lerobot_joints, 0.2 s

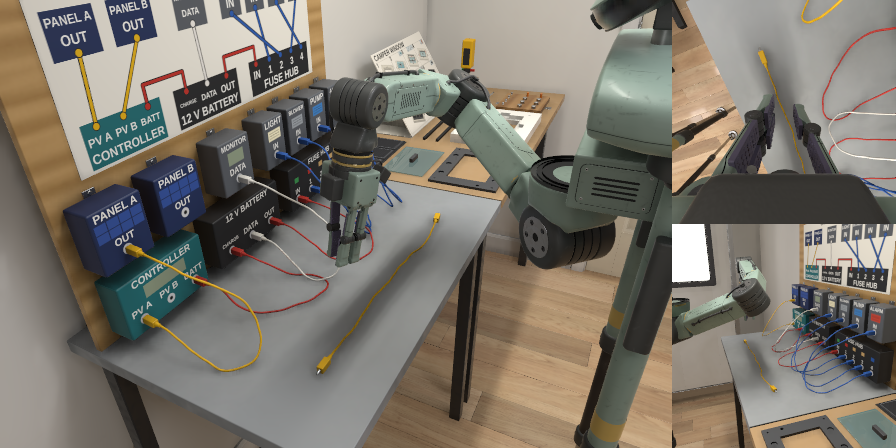R joints 46 108 -61 125 118 -90 17, 548 178 172, 8 20 -98, 94 -34 0, 24. Torso joints 592. Base. Camera 174 795 648, 45 -73 -51, -87 -49 -6
{"j1.pos": 45.5, "j2.pos": 108.4, "j3.pos": -60.7, "j4.pos": 124.5, "j5.pos": 118.4, "j6.pos": -89.9, "j7.pos": 16.5, "grip.pos": 20, "t1.pos": 591.7, "forward.pos": 0.0, "left.pos": 0.0, "turn_left.pos": 0.0}

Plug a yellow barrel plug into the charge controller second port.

{"j1.pos": 36.6, "j2.pos": 105.7, "j3.pos": -66.5, "j4.pos": 125.4, "j5.pos": 113.2, "j6.pos": -86.6, "j7.pos": 13.7, "grip.pos": 20, "t1.pos": 591.9, "forward.pos": 0.0, "left.pos": 0.0, "turn_left.pos": 0.0}
